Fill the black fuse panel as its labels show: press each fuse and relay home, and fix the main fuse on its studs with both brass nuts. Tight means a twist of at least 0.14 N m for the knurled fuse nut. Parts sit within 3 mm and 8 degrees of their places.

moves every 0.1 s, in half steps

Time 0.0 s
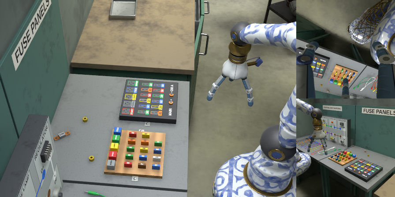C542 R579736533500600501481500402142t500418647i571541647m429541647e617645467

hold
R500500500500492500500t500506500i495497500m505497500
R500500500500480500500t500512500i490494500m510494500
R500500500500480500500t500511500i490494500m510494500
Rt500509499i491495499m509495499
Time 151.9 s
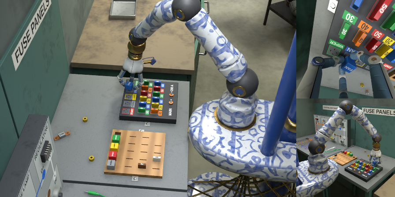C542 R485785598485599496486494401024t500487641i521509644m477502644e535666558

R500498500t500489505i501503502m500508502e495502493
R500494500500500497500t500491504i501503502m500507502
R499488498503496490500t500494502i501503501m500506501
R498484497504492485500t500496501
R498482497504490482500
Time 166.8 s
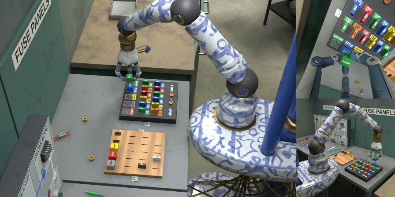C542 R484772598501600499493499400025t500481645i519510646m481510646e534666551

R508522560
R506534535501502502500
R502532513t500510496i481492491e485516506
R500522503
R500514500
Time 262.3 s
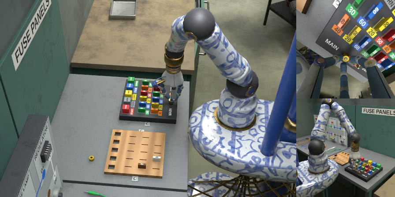C542 R528782574500600500489500599023t500481647i512516647m481504647e542659521

R500500500t500497500m501506499
Rt500502500m504504500
R500504500t500502500i498497500m504501500
R500506500t500505500i496497500m505499500
R500506500i496497500m504498500
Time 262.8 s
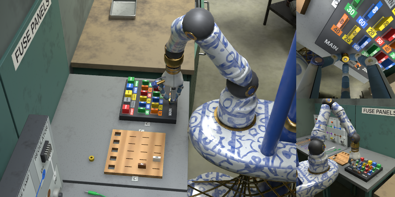C542 R528783574499600500490500600022t500480646i515509647m484509647e541659521

Rt500504500i496497500m504498500
Rt500504500i498499500m500500499
Rt500505500i500500499m500501499
R500500500500504500500t500504498i492496496m508496496
R500502500500530500500t500513493i481489488m520489489
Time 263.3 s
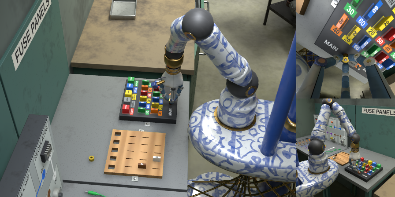C542 R528783574499600500494500600015t500485646i513508646m486507646e541660521

R501502502500558500500t500517489i475486483m525486484
R501504502502570499500t500515491i477487485m520489488
R500508500500572500500t500508496i484492490m515492491
R499510498500576500500i482493490m515491491e471532474
R497510500499576498500t500509495i481493489m515489489
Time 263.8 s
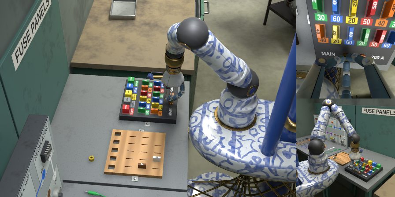C542 R529783574499600500555501583006t500489643i512502645m493508644e537664516

R497512502500576497500t500510495i479493488m515488489
R497514502502576499500t500511494i478493487m516486488
R497514502502576499500t500512494i477493486m516485487
R498516504500570500500t500512494i476493485m516484486
R498516504500546500500t500512493i474493484m517483485e477526492
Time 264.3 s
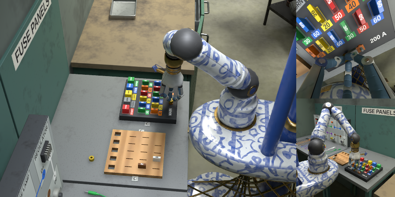C542 R529783574499600499594501534008t500491642i513498644m495512644e532670510

hold
Rt500513493i473494483m517480484
Rt500514492i472494482m518479483
R498514504502502499500i473492482m519481483
R500508503t500508496i479496488m513485489
R501500502t500497501i493504497m499493498
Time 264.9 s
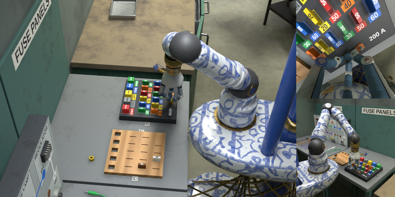C542 R529783574499600500595501531008t500491642i513497644m496513644e532672509

R501496502t500489504i505510502m488499502
R498492501500494500500t500487505i507512503m486501503
R499494498500462500500t500488504i508512503m485501503
R500498500500428500500t500496502i504507502m493500502
R500500500500412500500t500499500i500503501
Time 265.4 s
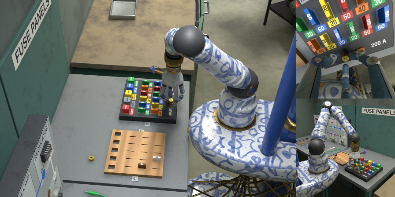C542 R528782574499600500579501562029t500478647i519511647m480511647e534668511

R500498500500408500500t500501500i499500500m501499500e521472527
R500498500500408500500
R500500500500408500500
R500500500500408500500
R500498500500416500500
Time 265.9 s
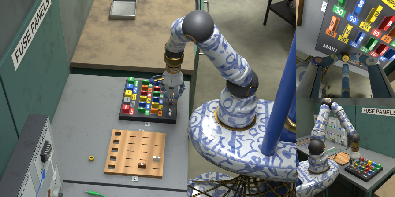C542 R528782574500600500506500600027t500478647i519511647m481510647e541660519

R500498500500446500500
hold
hold
hold
R500506500t500503499i497498499m503499499
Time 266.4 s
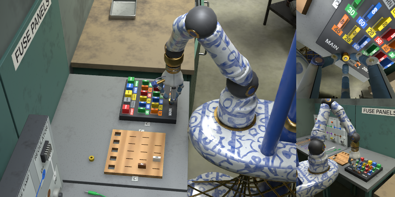C542 R528782574500600500490500600027t500478647i519511647m481510647e543658522

R500510500t500508497i491495496m509495496
R498510501t500505500i496498500m504498500
R500506500t500503501i498499501m502499501
Rt500497501i502501502m496502502
Rt500504497i495497497m503498498
Rt500504497
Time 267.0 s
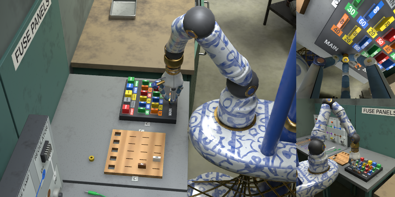C542 R528783574500600500490500600016t500483646i514508646m487507645e542659522

R500502500500504500500t500506498i494496497m505497498
R501502502500530500500i495497498e485512486
R500502503500558500500t500504499
R498504501500572500500
R498506501500574500500i494500498
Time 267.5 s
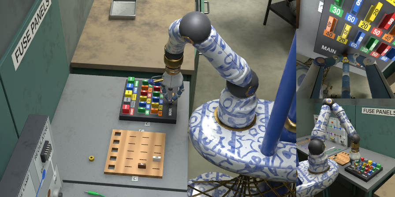C542 R528783574500600500524500597013t500485646i514505645m489508644e539662519

R498506501500574500500m503495499
R500506500500574500500i493504499m502494499e475530476
R501508502500576500500t500506498i491504498m502491498
R501508502500576500500t500507497i489507498m502488497
R501508502500576500500t500508497m503485496
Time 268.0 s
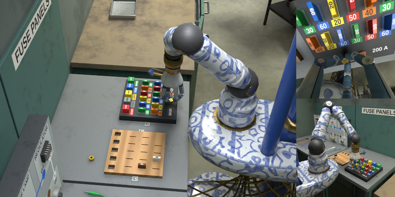C542 R528784575499600500580501560014t500485646i514498644m490513644e533668513

R502508499500570500500t500508496i488511498m504483495
R502508499500546500500t500509496i488513498m505481494
R503506498499518498500i487514498m505478493
R502506496t501510495m506477492e491512494
Ri488506497m509485494
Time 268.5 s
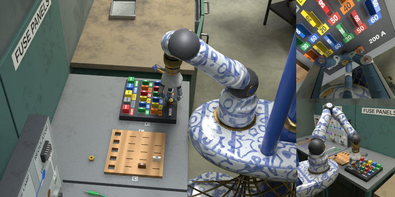C542 R528784575500600500595500531013t500486645i512494641m492515644e531672511

Rt500511495i487505496m509484493
R504504495i488503496m510486493
R504496495500502500500t500507497i494504499m505488496
R504488495t500499499i503509503m496493500
R504486495t500493501i509513505m489497503
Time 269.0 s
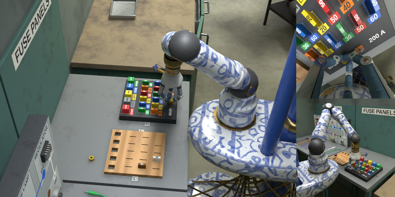C542 R528783575499600500595500531011t500485646i511497642m495514643e532671509

R502488496499494498500t500493501i510513505m486499504
R499494498500462500500i507511503m488499503
R499498498500428500500i503505501m494500501
R500500500500412500500i500502500m498499500
R500500500500410500500e521472529
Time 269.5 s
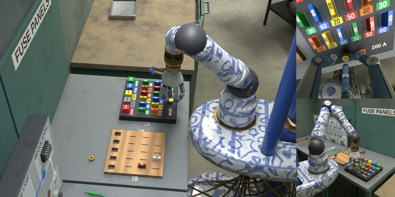C542 R528782574500600500573500568028t500478647i519511647m481511647e536666513

R500498500500408500500
R500498500500406500500
R500498500498408501500
R500498500498416501500e522478531
R500500500500448500500
